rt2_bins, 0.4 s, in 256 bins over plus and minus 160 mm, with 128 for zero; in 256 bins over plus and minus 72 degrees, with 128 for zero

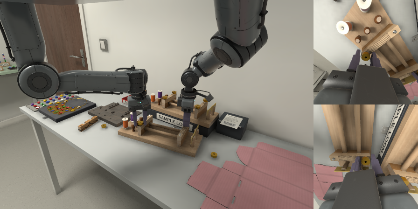R 487 -33 90, 0 0 -100, 92 39 0, 33. L 356 135 90, 0 -1 -100, 73 -68 1, 33. Base. Camera -168 -340 503, 73 53 -42, 59 -81 1

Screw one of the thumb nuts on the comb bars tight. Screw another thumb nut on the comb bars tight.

0 128 128 128 128 128 213 166 128 128 128 129 128 214 165 128 128 128
